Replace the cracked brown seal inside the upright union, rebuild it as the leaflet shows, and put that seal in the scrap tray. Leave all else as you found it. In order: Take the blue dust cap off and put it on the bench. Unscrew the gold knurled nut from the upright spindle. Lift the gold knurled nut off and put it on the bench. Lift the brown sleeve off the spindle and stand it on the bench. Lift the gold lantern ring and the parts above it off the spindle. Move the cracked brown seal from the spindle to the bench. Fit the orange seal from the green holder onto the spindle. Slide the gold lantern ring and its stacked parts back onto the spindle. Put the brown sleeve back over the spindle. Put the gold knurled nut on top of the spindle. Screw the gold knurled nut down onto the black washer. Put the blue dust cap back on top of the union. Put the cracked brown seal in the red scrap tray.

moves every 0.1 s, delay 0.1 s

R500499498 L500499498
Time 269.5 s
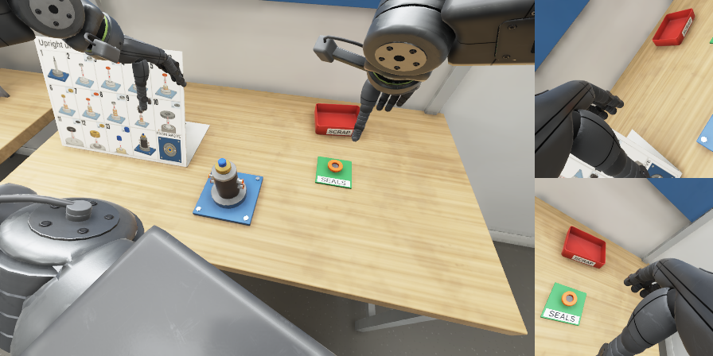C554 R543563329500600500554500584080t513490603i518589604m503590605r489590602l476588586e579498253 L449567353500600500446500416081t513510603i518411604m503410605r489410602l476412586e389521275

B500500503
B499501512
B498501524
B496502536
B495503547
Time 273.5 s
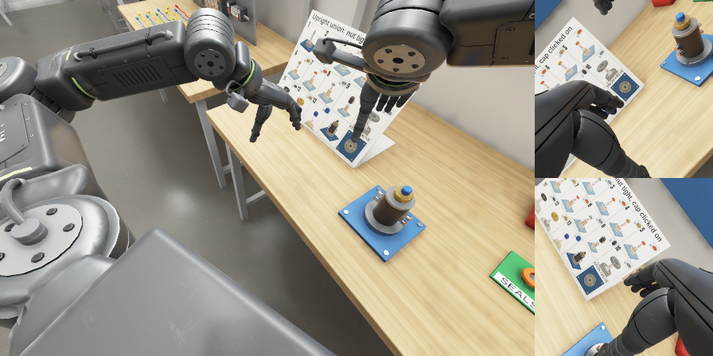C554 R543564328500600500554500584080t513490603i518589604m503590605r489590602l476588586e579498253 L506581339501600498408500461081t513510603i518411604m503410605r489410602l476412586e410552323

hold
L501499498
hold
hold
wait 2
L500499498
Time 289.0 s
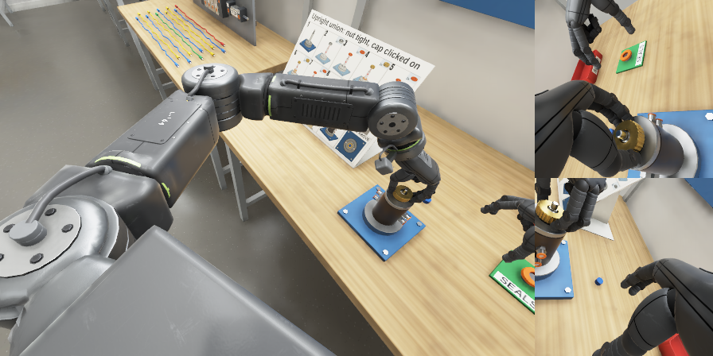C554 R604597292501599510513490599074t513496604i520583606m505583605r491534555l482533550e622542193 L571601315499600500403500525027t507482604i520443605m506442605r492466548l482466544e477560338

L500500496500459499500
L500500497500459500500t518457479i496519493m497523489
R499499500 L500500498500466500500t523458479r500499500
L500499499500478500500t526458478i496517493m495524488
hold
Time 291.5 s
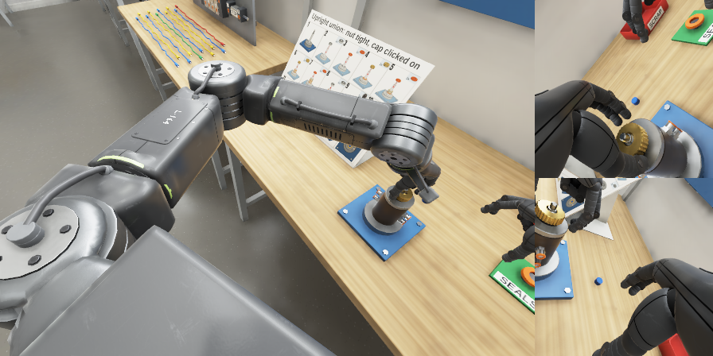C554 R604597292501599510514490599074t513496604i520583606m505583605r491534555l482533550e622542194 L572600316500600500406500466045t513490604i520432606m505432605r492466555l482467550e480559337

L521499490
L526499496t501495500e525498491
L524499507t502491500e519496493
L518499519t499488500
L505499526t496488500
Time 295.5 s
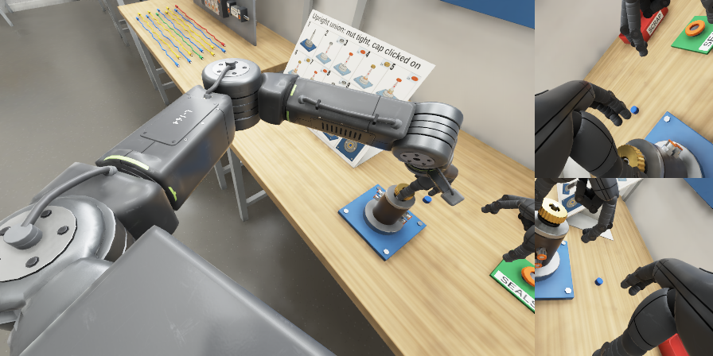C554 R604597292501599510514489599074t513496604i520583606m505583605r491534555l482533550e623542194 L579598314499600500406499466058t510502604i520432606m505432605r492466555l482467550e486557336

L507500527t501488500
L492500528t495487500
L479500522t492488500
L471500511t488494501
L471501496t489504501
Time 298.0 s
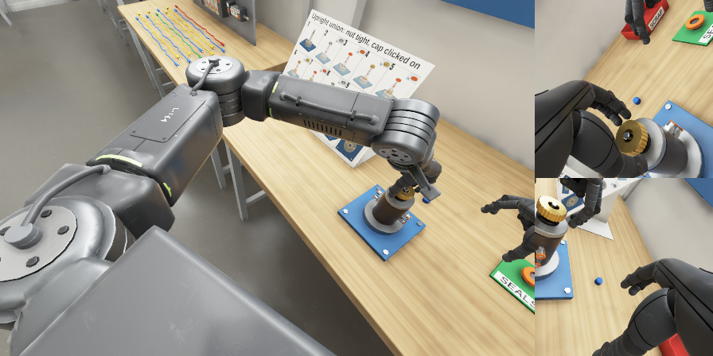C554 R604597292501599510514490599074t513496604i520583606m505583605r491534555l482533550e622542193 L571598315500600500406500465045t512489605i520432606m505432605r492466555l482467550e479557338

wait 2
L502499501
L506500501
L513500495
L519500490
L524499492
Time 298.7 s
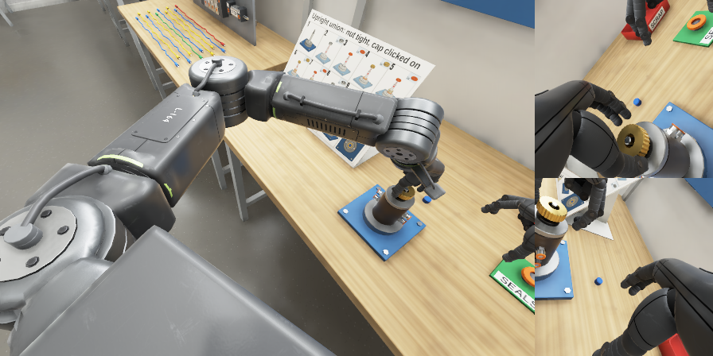C554 R604597292501599510514490599074t513496604i520583606m505583605r491534555l482533550e622542193 L573599316500600500406500465047t512491605i520432606m505432605r492466555l482467550e481557337

L526499501t500494500
L520500515t499492500
L511500524t497493500
L495500527t496496500
L483499523t495500500
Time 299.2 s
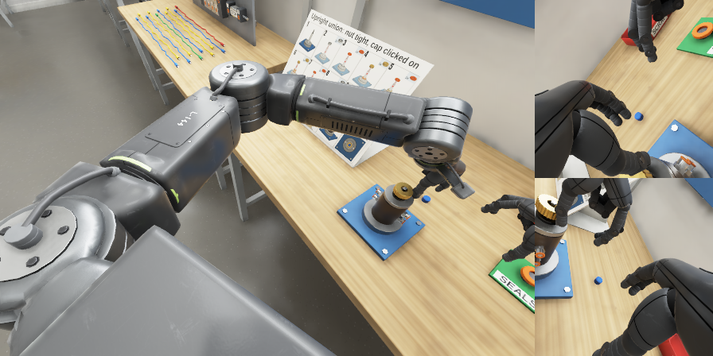C554 R604597292501599510514490599074t513496604i520583606m505583605r491534555l482533550e622542194 L582598317499600500406499465041t516486605i520432606m505432605r492466555l482467550e488557335

L474499511
L472499498t498505500
L478499485t500506500e485499505
L486499477t502506500e495496502
L490499479t503504500e498496501
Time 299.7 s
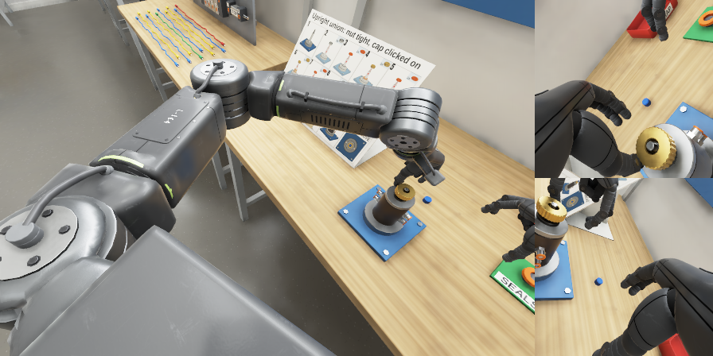C554 R604597292501599510514490599074t513496604i520583606m505583605r491534555l482533550e622542193 L575598321500600500406500466042t509487604i520432606m505432605r492466555l482467550e481558337

L491500485t504501500e497499501
Lt504499500
L495500498t502498500
hold
Lt500498500
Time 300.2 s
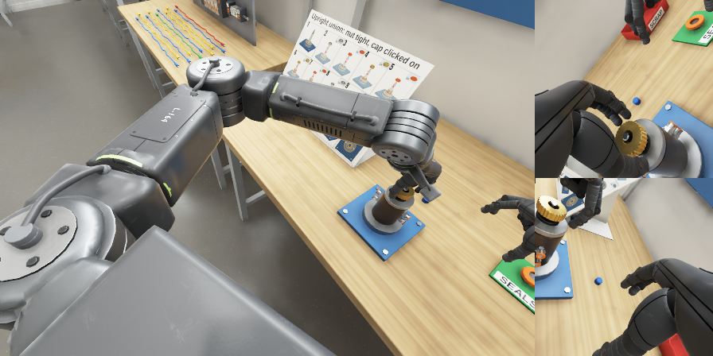C554 R604597292501599510514490599074t513496604i520583606m505583605r491534555l482533550e622542194 L571599316500600500406500465046t513491604i520432606m505432605r492466555l482467550e479557338

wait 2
L498499499t500498500i500502500m500501500
L498498499t500492499i500505499m500504499r500500499l501500499
Lt500495500m500505500r500499500l500501500
L498498500t500496500i500505500m500505500r500500501
Lt500502500i500504500m500504500r500500501l500500501
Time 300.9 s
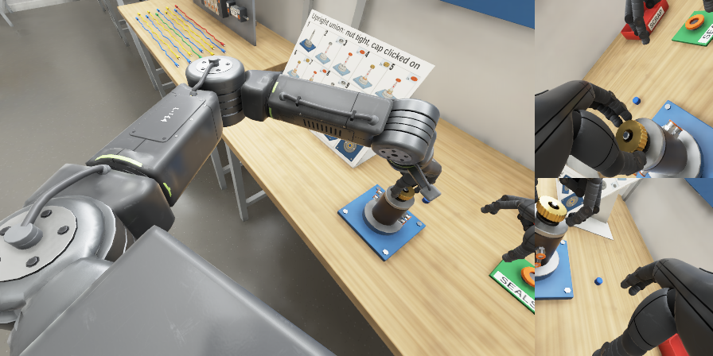C554 R604597292501599510514490599074t513496604i520583606m505583605r491534555l482533550e622542194 L571598315500600500406500465036t513484604i520437605m505435605r492466555l482467549e479557338

Li500504500m500505500
Li500505500m500505500
Li501500500m500504500
Lt500496500i500501499m500501499
L498499499t501487498i499505498m500505498r500500498l500500498
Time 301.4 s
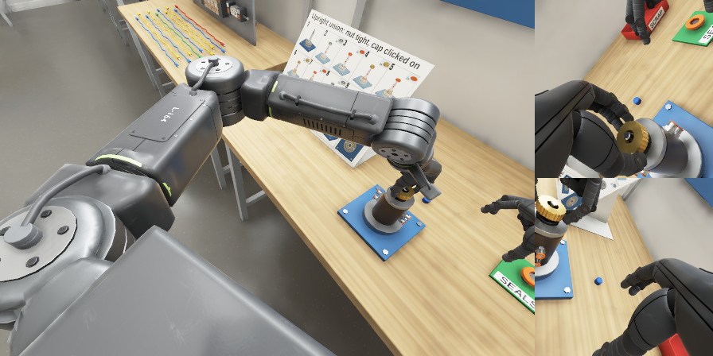C554 R604597292501599510514490599074t513496604i520583606m505583605r491534555l482533550e622542193 L571598316500600500406500465033t513486604i520440605m505441605r492466556l482467550e479557338

Lt501480496i499509498m500508497
Lt501482496r500500497l501500498
Li499510498m500510497l501499498
Lt501483496r500500498
Lt501482496i498510498r500500498l500500498
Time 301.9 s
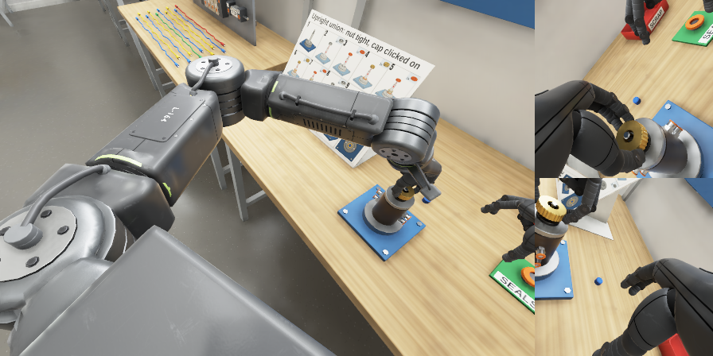C554 R604597292501599510514490599074t513496604i520583606m505583605r491534555l482533550e622542193 L571598315500600500406500465029t513483604i520442605m505441605r492466553l482466547e479557338

Lt501481496r500500498l500500498
hold
Lt501480495i499510497r500500498l500500498
Lm500510496r500500498
Lt502479494i499511497m500511496r500500498l500499498
L499499500500491500500r500499498e503491500
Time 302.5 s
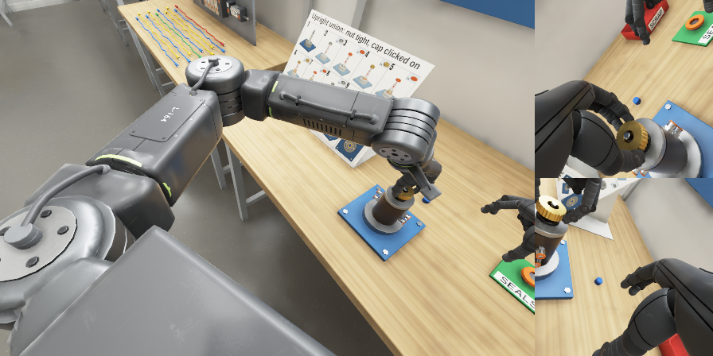C554 R604597292501599510514490599074t513496604i520583606m505583605r491534555l482533550e622542193 L571598315500600500406500465029t512483604i521442605m505442605r492466549l482466544e479557338

L499498499500476500500e515474497
L499497499500460500500e527457491
L499497498500449500500e536446484
L499497499501444500500e546437472
L499497499501442500500r499499499e551430459
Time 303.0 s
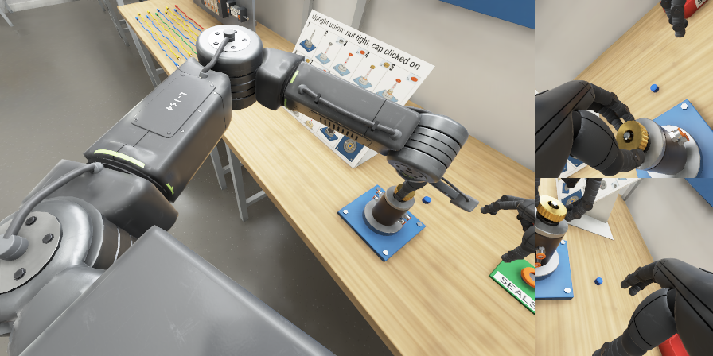C554 R604597292501599510514490599074t513496604i520583606m505583605r491534555l482533550e622542193 L571598315500600499431499428028t512482604i521442605m505441605r492465548l482465543e486546335

L499495500502451500500e544438457
L499494500501469500500e528457467
L499492500e513476481
L498491500e504483489
L498488500e501483491
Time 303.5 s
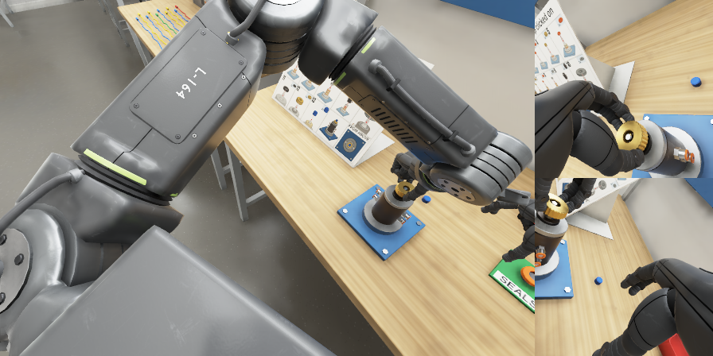C554 R604597292501599510514490599074t513496604i520583606m505583605r491534555l482533550e622542194 L571596316500600500476500403028t512482604i521442605m505441605r491465547l482465543e501524322

L498484499e500480489
L499484499t504479494r500499500e499480489
L499488499e499487492
Le500495497
hold
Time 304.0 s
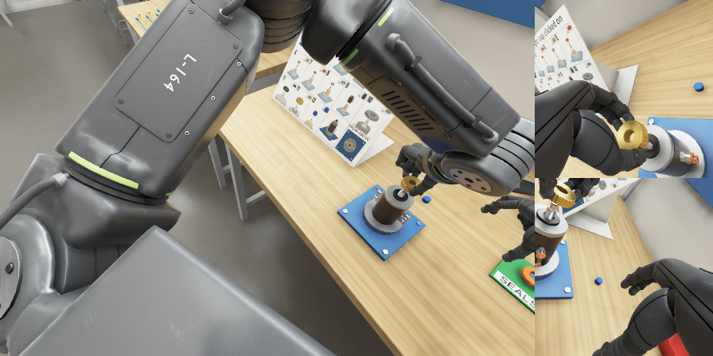C554 R604597292501599510514490599074t513496604i520583606m505583605r491534555l482533550e622542194 L571591316500600500476500403028t514483604i521442605m505442605r491464547l482465543e500516318

hold
hold
R493498503 L495496502t501480495i497511497m500510497e497494498
R486496507 L490493506e491490500
R475493516 L482494513501504500500t501481495i498510497m500509497
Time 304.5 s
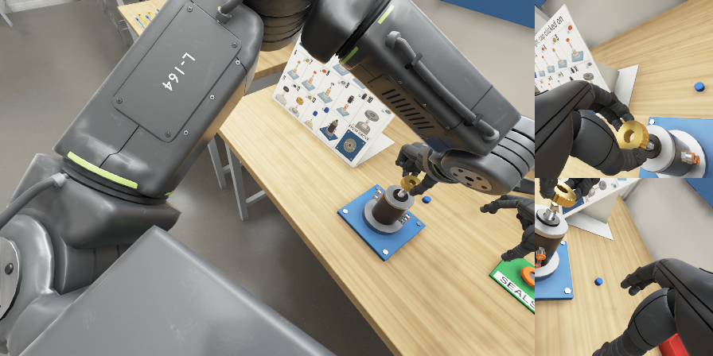C554 R603597293501599510514490598074t513496604i520583606m505583605r491534555l482533550e622542194 L570591316500600500476500403029t514483604i520442605m505442605r491464547l482465543e500515318

R465490523e501486539 L475499519501509500500
R457488529e499481548 L469505524500515500500t500482496i499510498m500508497
R452487532 L465510527500519500500i499509498
R449487534 L463515528500521500500
R449488533 L462520528500521500500e452511524
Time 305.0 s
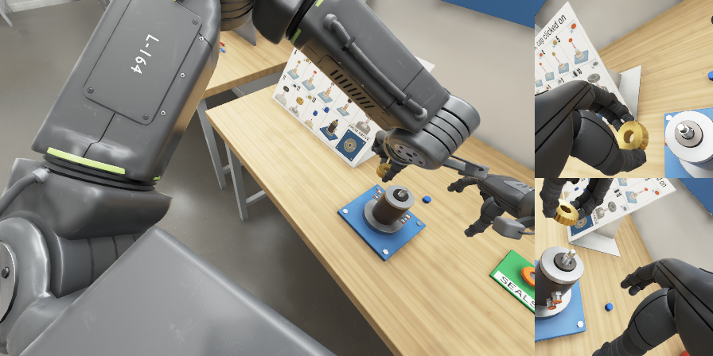C554 R588593303502599510514490599074t513496604i520583606m505583605r491534555l482533550e622536210 L560592325500600500459500409029t513483604i520442605m505442605r491464547l482465543e488513324

R453493531 L465528526500519500500t501482496e456520524
R459500526 L469536523500516500500e461534526
R473508517 L477547517e475546525
R485513508 L484555512e484555523
R496510502 L491557506500501500500e495555517
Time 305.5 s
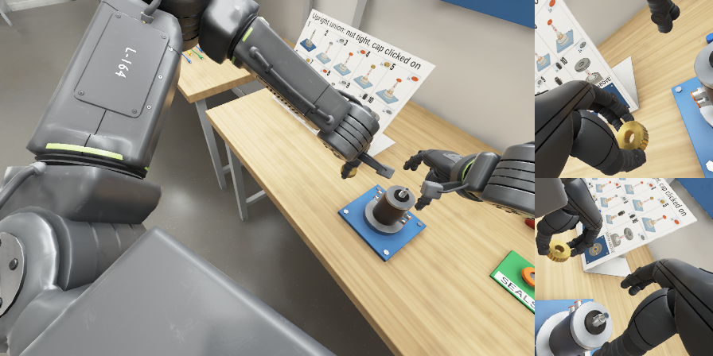C554 R572592314502600510514490599074t513496604i520583606m505583605r491534555l482533550e618532231 L548607335500600500439500421029t513483605i520442605m505442605r491464547l482465543e471523334

L496553501
L499542499
L499532499t501487497i499507498m500506498
L500522499t500496499i500502499m500502499
L499516499t500501500i500499500m500499500
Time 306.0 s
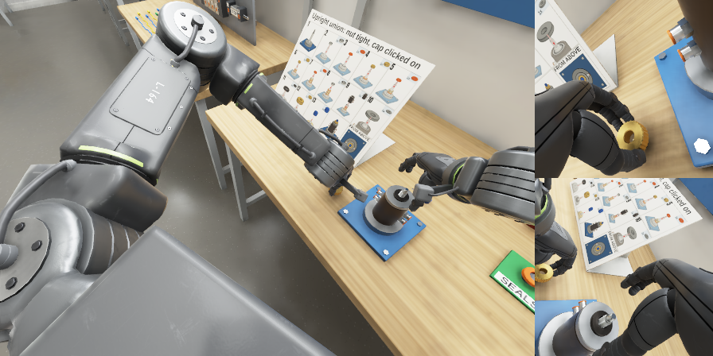C554 R571594315501599510514490599074t513496604i520583606m505583605r491534555l482533550e617533233 L546626336500600500439500421029t513483604i521442605m505442605r491464547l482465543e471541339

L500510499t500501500i500499500m500499500e501512501
Lt500501500i500498500m500498500e499509501
Lt500502500i500497500m500498500
Lt500505500i500494500m500493500r500501501l500500501
Lt500509500i499491500m500489500r500500503l500501503
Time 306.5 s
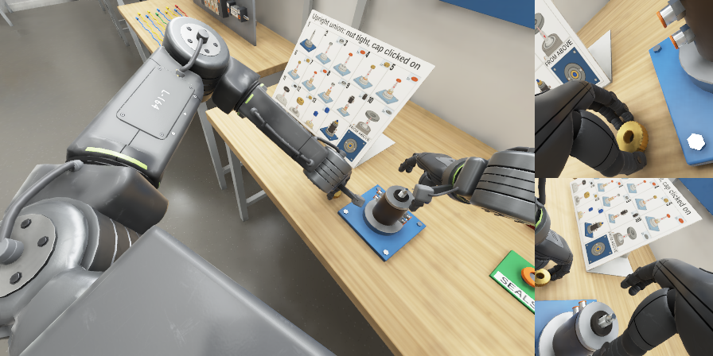C554 R571595315501599510514490599074t513496604i520583606m505583605r491534555l482533550e617533233 L546630336500600500439500421034t513486604i521438605m505439605r491464547l482465543e471546340

R500500499 Lt500509500m500488500r500501505
Lt500508500m500491500r500501503l501501504
Lm500494500r500502504l500500503
R499503499 L499495499
R499510500 L499487499t500498500m500499500r500501503l500501503
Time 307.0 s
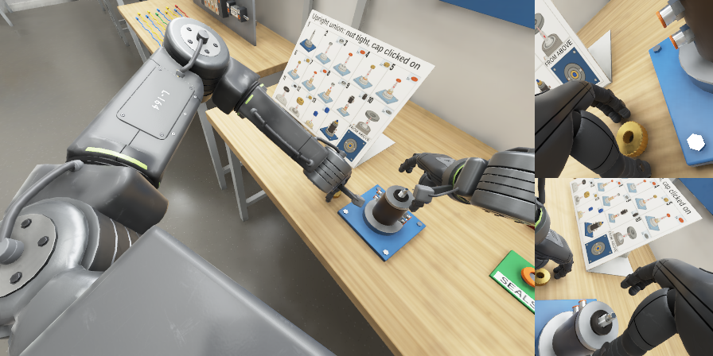C554 R571595315501599510514490599074t513496604i520583606m505583605r491534555l482533550e617533233 L546630336500600501439500421054t513495604i520431605m505426605r491466553l482466548e471546340

R499519499500499500500t500504500i500496500m500496500 L500476498499501499500t500498500l501501502
R499527499 L503468494497503497500t500499500i500498500
R498528498t500501500i500501500m500499500e500516507 L505467491494506494500t500502500i500496500e484482500
R498525499t500510501i500497500m500495500r500500499 L505472492490510490500i500495500e477486500
R499517499t500502500i500499500m500498500r500500501 L504477493487513488500i500497500m500499500e470493501
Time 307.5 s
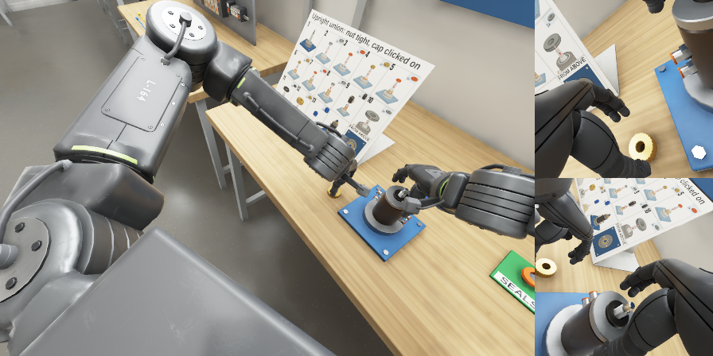C554 R571604315501599510513490599069t513499605i520581606m505580605r491534555l482533550e618538235 L547620334504600496436500423055t513495604i520428605m505426605r491467555l482467550e467541339

R499510500t500503500i500497500m500495500r500500501 L503479494485514486500e467498501
R499505499t500501499i500497499m500495500 L503479494485514486500e470498500
Rt500503500m500495500 L503479493485514486500e477493498
Rt500504500i500496500m500495500 L504481494487512488500e484493498
Rt500504500i500494500m500499500 L503484495490509491500e491493498
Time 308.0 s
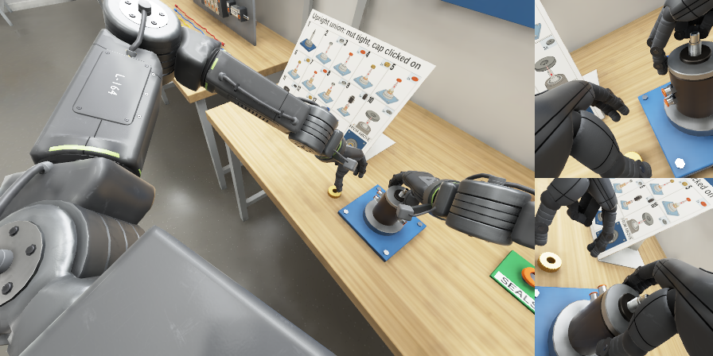C554 R571607315501599510513490599056t513505605i520575605m505573605r491534556l482533550e618541236 L550611330519594474422499438058t513496604i520426605m505425605r491467555l482467550e456538339

R500499499t500504500i500494500m501500500 L502489496494506494500e495496499
Rt500501500i500499500m500499500 Le500496499
Rt501517498i499493500m500490498r500500498l501500499
Rt502532493i499485499m499483496l501500498 L500499499
Rt503540489i499479498m499479495r500500497
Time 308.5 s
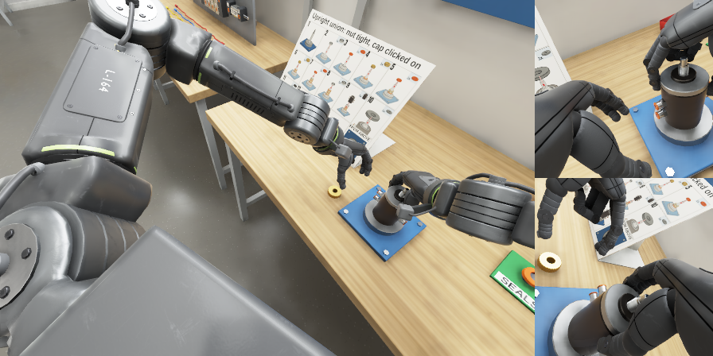C554 R571607315501599510513490599051t513508605i520572605m505572605r491534555l482533549e618541236 L550607329524591466417500444058t513496604i520426605m505425605r491467555l482467550e453536339

Rl501500498
Rt503540487i498478496m500477494r500500498l500500498
Rr500500498
Rr500500498l500500498
hold
Rt503541487r500500498l500501498 L500500498
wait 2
Rr500501498l500501499
hold
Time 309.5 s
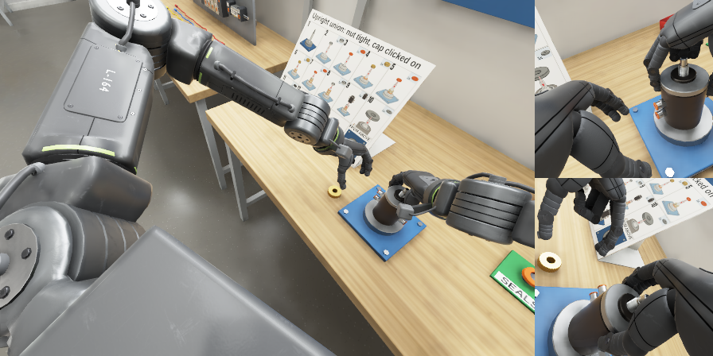C554 R571607315501599510513490599049t513509605i521571605m505571605r492534549l482535544e618541236 L551607329524591465417500444058t513496604i520426605m505425605r491467555l482467550e453536339

hold
R500495499
R500489499
R500480499r500501499l500500499
R499469499
R499456498
R498441498e495466490
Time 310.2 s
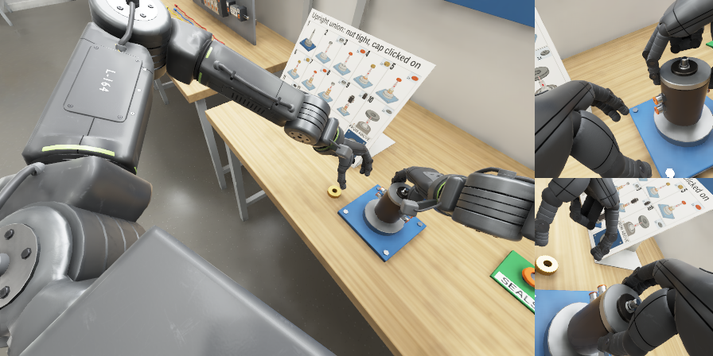C554 R571603314501600510513490599049t513508605i521570605m505570605r492535547l481535543e617538234 L550607329524591465417500444058t513496604i520426605m505425605r491467555l482467550e452536338

R499436499e495465488
R499437499e493466489
R499450499e494475491
R499463499e495482494
R499478499e497490497
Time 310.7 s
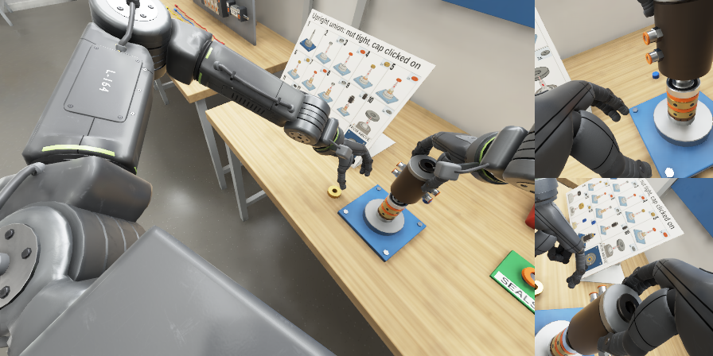C554 R571580315501599510513490599049t513508605i521570605m505570605r492535547l481535542e616525229 L551607329524591465417500444058t513496604i520426605m505425605r491467555l482467550e453536339

Re499496499
hold
hold
hold
hold
hold
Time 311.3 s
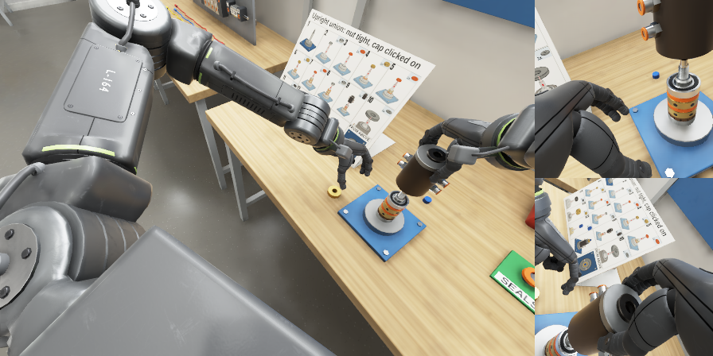C554 R571576315501599510513490599049t513508605i521570605m505570605r492535547l481535542e615523228 L551607329524591465417500444058t513496604i520426605m505425605r491467555l482467550e453536339

R498497498
hold
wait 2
R504492495 L505494494
R512489489 L512488489
R527488479500498500500 L523477482
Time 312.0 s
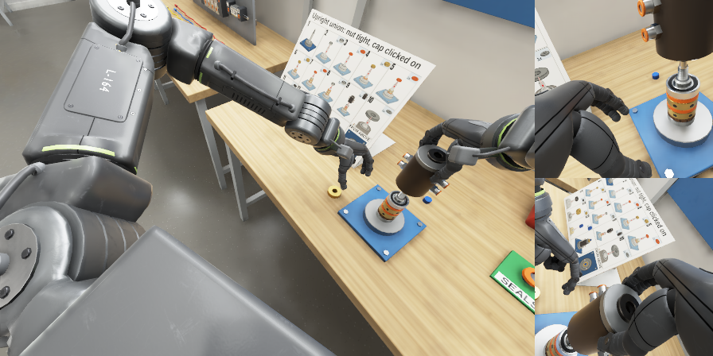C554 R572575314501599510513490599049t513508605i521570605m505570605r492535547l481535542e616523228 L551606328524591465417500444058t513496604i520426605m505425605r491467555l482467550e453536338

R541492469500496500500e514512451 L533469475
R552498462499495501500e515520440 L541463470
R556504459499494501500e512525436 L544464468
R553517461499495501500e508530443 L535483474
R546531466499495500500e505532451 L523503482
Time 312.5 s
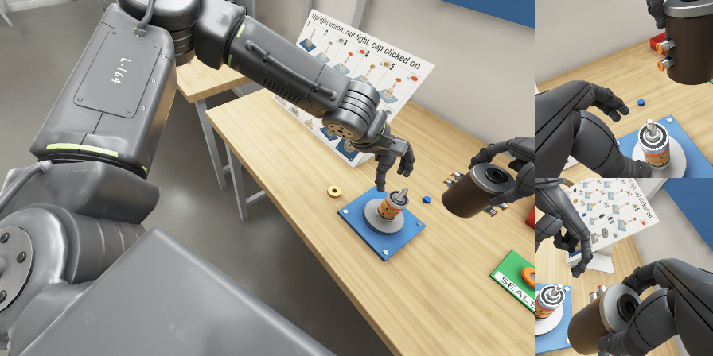C554 R590575301500600510507491599049t513508605i521570605m505570605r492535547l481535542e621529208 L566594319523591466417500444058t513496604i520426605m505425605r491467555l482467550e465529337

R531547476e503529469 L510519491
R518558486e502525487 L502522498
R506564493e503522499 L498516500
R501562497e503519508
R498551498e503515510 L498502499
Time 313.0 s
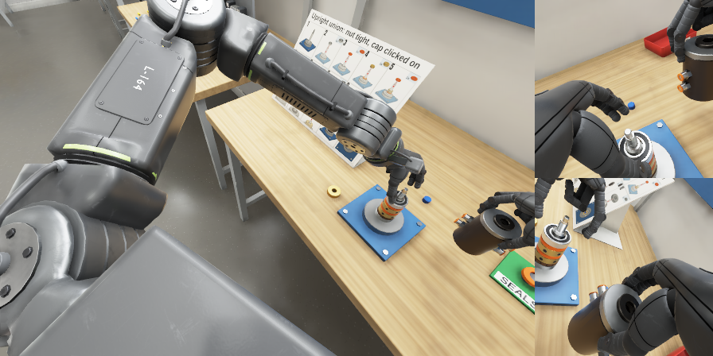C554 R602598293499600509503491600049t513508605i521570605m505570605r492535547l481535542e622541195 L571600316524591465417500444058t513496604i520426605m505425605r491467555l482467550e473533337

R498537499e502510512
R497524499
R497519499t502533492i498484498m500484496r500501500
R497514499t500511499i499495500m500494499r500501500
R498511500t500499500i500501500m500501500r500499500
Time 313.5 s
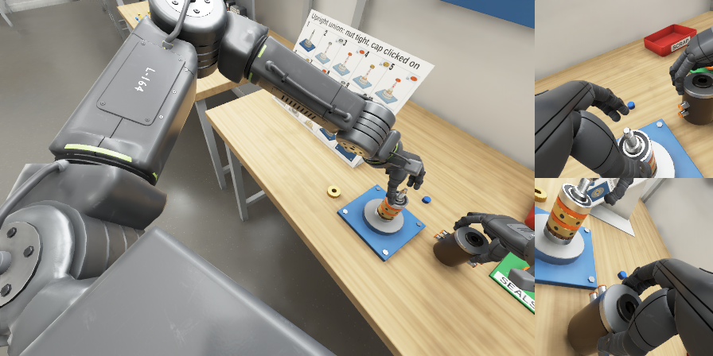C554 R602614293499600509503491600050t513507605i521570605m506570605r492536547l481535542e623547198 L571600316524591466417500444058t513496604i520426605m505425605r491467555l482467550e473533337

R498505500t500499500i500501500m500501500r500499500
Rt500499500i500502500m500502500
Rt500499500i500503500m500503500
Rt500496499i500505500m500506500r500500501l500500501
R499500499t500490499i500510500m500510500r500498502l500499503
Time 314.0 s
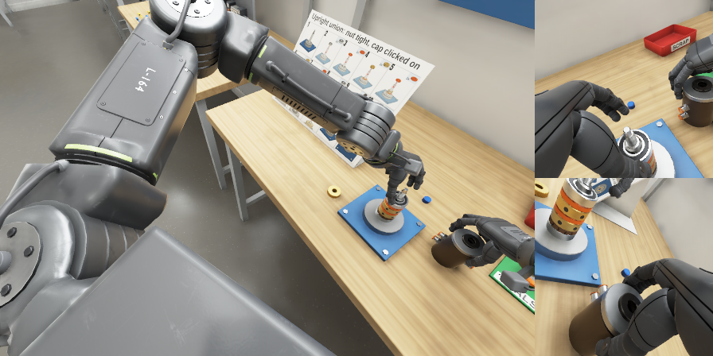C554 R602616293499600509503491600057t513504605i521573605m506573605r492535547l481535542e624548199 L571600316524591466417500444058t513496604i520426605m505425605r491467555l482467550e473534337

Rt500489500i499512500m500512500r500499505l501498505
Rt499494500i499507500m500507500l501499503
Rt499500500i499500500m500501500r500500503
R498499500i500497500r500500502l500500501 L498499500
Rt500501500
Rr500500502l500500501
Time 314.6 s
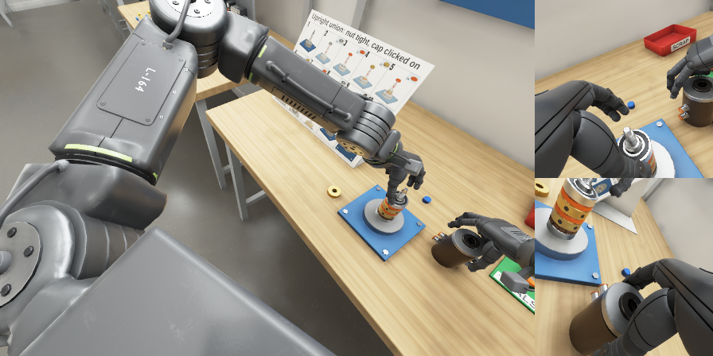C554 R602616293499600509503491600075t512495604i520583606m506584605r492534553l482533547e624548199 L571600316524591466417500444058t513496604i520426605m505425605r491467555l482467550e473534337

R499499500l500500501 L498499500
Rr500500502l500500501
Rl500500501
Rl500500501
R498494500l501500502 L499504499
R498485500 L499512499
R496473500500500501500t500506500i500496500m500495500 L499524499t500494500i500506500m500505500
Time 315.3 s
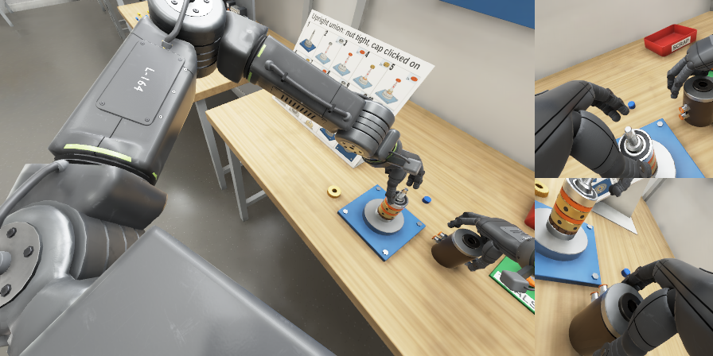C554 R602616293499600509503491600074t512496604i520582605m506583606r492534555l482533549e624548199 L571601316524591466417500444058t513496604i520426605m505425605r491467555l482467550e473534337

R491463501500500502500m500491500 L499535500
R487463503499501507500t500506500i500496500m500496500 L499538500m500505500e506530503
R484473504498503514500t500505500i500496500m500495500 L498533500t500496500i500502500m500502500e504524502
R484486505497504521500i500496500e500494506 L498522499t500491499i500505500m500504500r500499499l500500499
R483493505497505524500t500503500i500499500m500499500e501497505 L499512499t500496500m500504500r500499500l500500501
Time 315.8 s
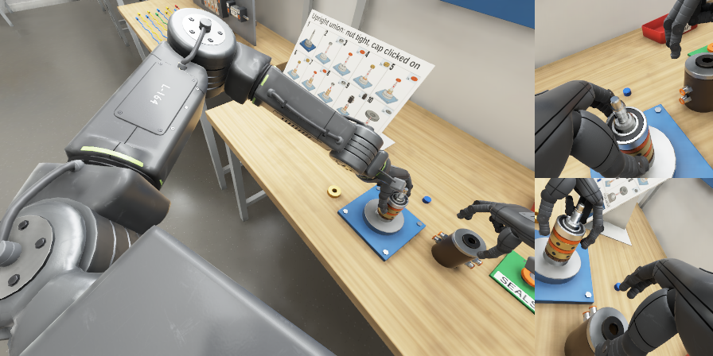C554 R598603294492599508505492600062t513503604i520577606m506576606r492534556l483533550e623544198 L571613316523591465417500444046t513490604i520432605m505430605r491467555l482467550e475543339

R482497505498504524500t500510500i500497500m500496499r500500499l500500499e501500506 L500505499t500496500i500505500m500505500l500500501
R481503504498504522500t500502500i500499500m500499500r499500500e501503508 Lt500502500i500505500m500505500r500500501l500500501
R484509504499503517500t500498500l500499500 Li500499500m500504500
R487516502499502510500 Li500499500m500504500
R491516501t500497500 Lt500499500i500501500m501500500l500500499
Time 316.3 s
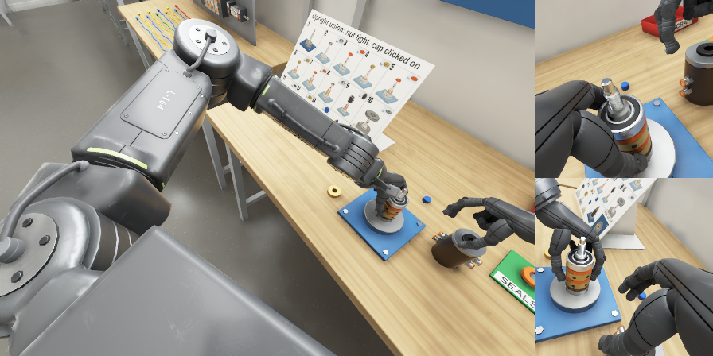C554 R590603296461592506513499599053t513508604i520574606m506573605r491534555l482533550e623544200 L571617316524591466417500444039t513488604i520437605m505437605r492466556l482467551e475546339

R495511500 L498500499t501491499i500505499m500503499r500500499
Lt501487499i499507499m500505499r500500497l501500498
Lt501489499l501500498
Lt501489498i499506499m500506498
Lt501487498i499508499m500507498r500500498l501500498
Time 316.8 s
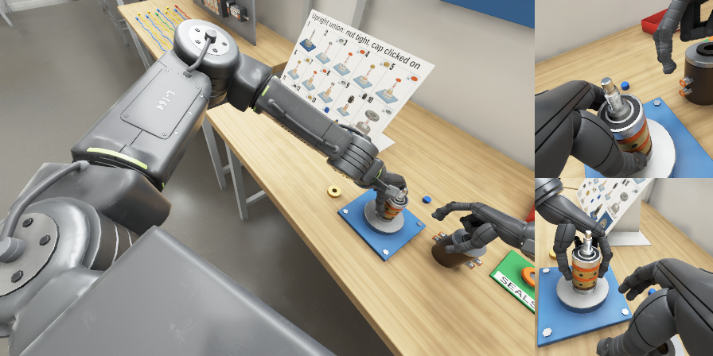C554 R588607297458591506513500599056t512505604i520574606m506573605r491534555l482532550e624546202 L571617316524591466417500444036t513486604i520437605m505437605r492466553l482467549e475546339

Lt501486498r500500498
Lt501484497i499509498m500508498r500500498l500500498
Lr500500498l500500498
Lr500500498
Lt501483497m500508498r500500498l500499498
Li499509499r500499498
Lt501482497m500509498
